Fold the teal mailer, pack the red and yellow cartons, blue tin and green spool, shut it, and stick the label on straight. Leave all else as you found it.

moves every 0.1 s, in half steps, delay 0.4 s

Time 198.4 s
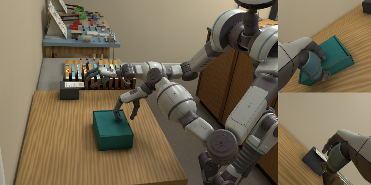C525 R438674648424564489443426464034t521531653i530585654m506585655e597664710 L498674554493600498595507530045t522474654i529410655m506409655e594651472

R464512492t500506500i500496500m500494499 L499452492500504500500e485476487
R456510489i500496500m500494500 L495452478501514502500e500470470
R460508489t500505500i500496500m500495500 L493474464501524502500e522472451
R468500492t500504500i500496500m500495500 L493486449501532502500e539468435
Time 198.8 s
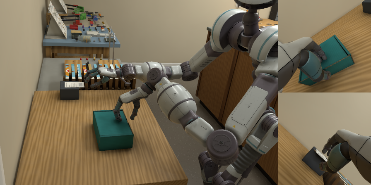C525 R437674647424564489443426464033t521531653i530585654m506585655e597664710 L498674554493600498595507530045t522474654i529410655m506409655e594651472

R480498494t500504500i500496500m500495500 L492496442503536501500e549466428
R490500498t500505500i500496500m500495500 L492502438503540503500e553464426
Rt500505500i500496500m500495500 L490500439503540503500e553460431
Rt500505500i500495500m500495500 L490500439503540503500e549458437
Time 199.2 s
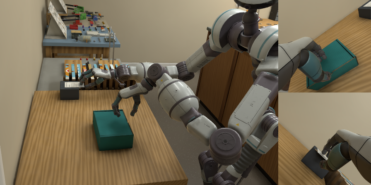C525 R429676646424564489443426464020t521538653i530580654m506577654e590663706 L497665548492600499598508518050t521477654i529407655m506407655e594645466

Rt500505500i500495500m500495500 L489498439503540503500
Rt500505500i500495500m500495500 L490504437503540503500
R500500500t500506500i500500499m500499500 L490500437503540503500
R500500500500502500500t500503499i500497499m500498499 L490502437502538504500
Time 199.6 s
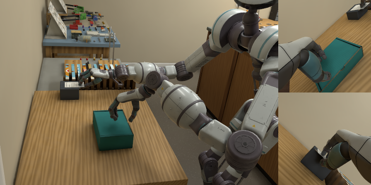C525 R427676645424564489443426464009t521543653i530575655m506571655e587663705 L495665536491600502599509490050t521477654i529407655m506407655e604638452

R500498500t501506497i500495498m500497498 L488502438502538504500
R500496500t501506497i500492498m500496498 L486502438503540503500
R502496499 L487502436503540503500
Rt501506498 L488500438503538501500
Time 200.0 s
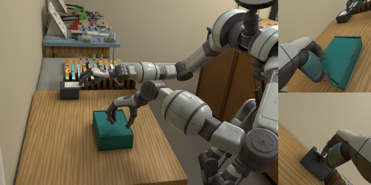C525 R427676645424564489443426464004t521547654i530573655m506569655e588663705 L493665523490599506592512462050t521477654i529407655m506406655e612629441

R504498500t501507498i500493498 L490500437501538502500
L489500439501538502500
L489500439502540504500
L489498439502540504500
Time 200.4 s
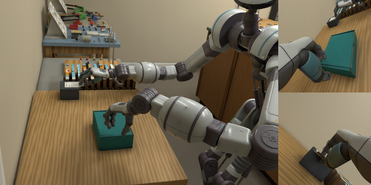C525 R427675645424564490443426464000t521549653i530572655m506567654e588663705 L491665512490599509579514440050t521477654i529407655m506406655e616622436

Ri500492497 L490500443501536502500
L493498464500522500500
Rt501506498 L497500488500510500500
Rm501497499
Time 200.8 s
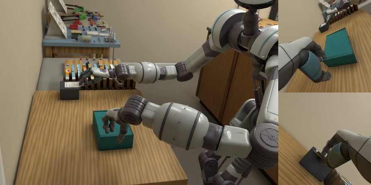C525 R427675645424564490443426465000t521550652i530572655m506567654e588663705 L489665498491599514556517419050t521477654i529407655m506406655e614621436

hold
hold
Lt519492500i501487500m500494501
Lt550469492i503461494m500475503
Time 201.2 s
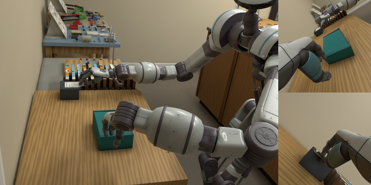C525 R427675645424564490443426465000t521550652i530571655m506567654e588663705 L487665492492598517543518412050t521477654i529407655m506406655e610621438

Lt563443473i506436480m500434493
Lt544425453i506439472m500427482
Lt502424445m501444476
Lt485451464
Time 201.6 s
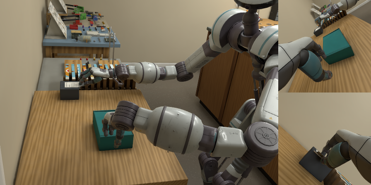C525 R427675645424564490443426465000t521550652i530571654m506567654e588663704 L487665492492598516544518412052t534473654i530398655m506402656e609621438

Lt486479484i501491491m500487489
Lt492496500i502499499m500504502
Lt494508511i503513512m500560524
Lt487518519i503523519m501619499
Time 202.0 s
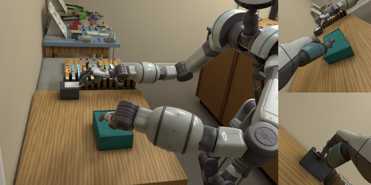C525 R427675645424564490443426465000t521550652i530571654m506567654e588663704 L487665492492598516544518412038t587385600i536330628m506322638e609621438

Lt477525520i502526518m501615447
Lt475521515i501518511m500566430
Lt484512507i500512506
Lt493503499i500510504m500502487
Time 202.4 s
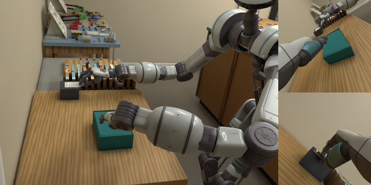C525 R427675645424564490443426465000t521550652i530571654m506567654e588663704 L487665492492598516544518412013t572379601i539335632m507357654e609621438

Lt498503499m500500492
R502498499t502505498 Lm500499494
R504482500 Lt499502500
R504460500
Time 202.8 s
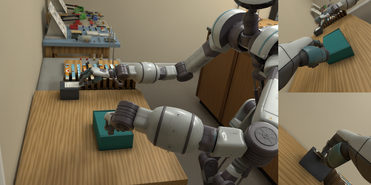C525 R427675645424564490443426465000t521550652i530571654m506567654e588663704 L487665492492598516544518412000t547402619i540357647m507451589e609621438

R504434500i499494498e488466536
R500418500t500502500i499498500m500499499e480456539
R500410496t500503500e478456534
R504414485e480466524
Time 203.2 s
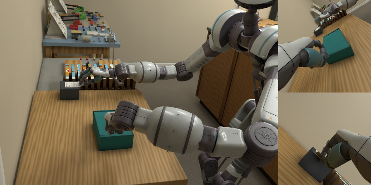C525 R427673645424564490443426465000t522550652i530568653m506566654e588663705 L487665492492598516544518412000t545404617i540364649m507451581e609621438

R518434466500498500500e490490507
R535458445499498503500m500498499e505516487
R549478428t501504499i500497499e518540466
R557492416500498504500
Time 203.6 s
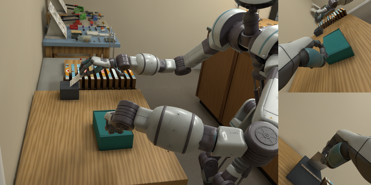C525 R427658645424564490443426465000t522550652i529568654m506566654e585656712 L487665492492598516544518412000t544404617i540364649m507451581e609621438

R559500411
R559500411499500503500
R559500411497500503500
R561502410498498505500
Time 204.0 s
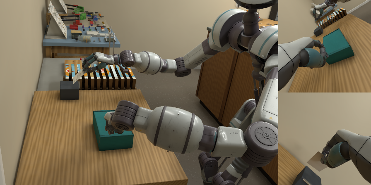C525 R434647635423563489444425464000t522550653i529568654m506566654e585657710 L487665492492598516544518412000t544404617i540364649m507451581e609621438

R562500412
R560500412499498503500
R559500411499498503500e529542428
R559502411500498504500e533540426
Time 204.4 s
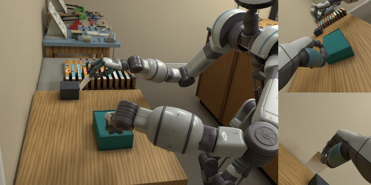C525 R448648614421561488446423465000t522550653i529568654m506566654e591670697 L487665492492598516544518412000t544404617i540364649m507451581e609621438

R561502410e536538423
R561500410499500503500e537534420
R561500410497500503500e541532419
R559502411498498505500e545528419
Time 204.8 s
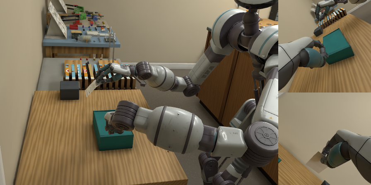C525 R460648595420559487448422464000t522550653i529568654m506566654e597679682 L487665492492598516544518412000t544404617i540364649m507451581e609621438

R559502411t500503499e534520434
R559498411500498504500e509508466
R554504415e497502479
R545508419499498503500e485500485
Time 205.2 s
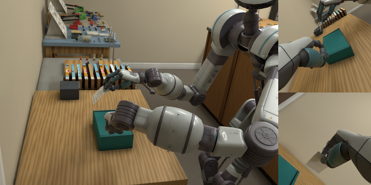C525 R473648576419557486451420465000t522550653i529568654m506566654e605687665 L487665492492598516544518412000t544404617i540364649m507451581e609621438

R532510420497498503500t500505498i500496498e469494490
R521516429t500506498m500497499e463492495
R509512457i500496498e473494499
hold
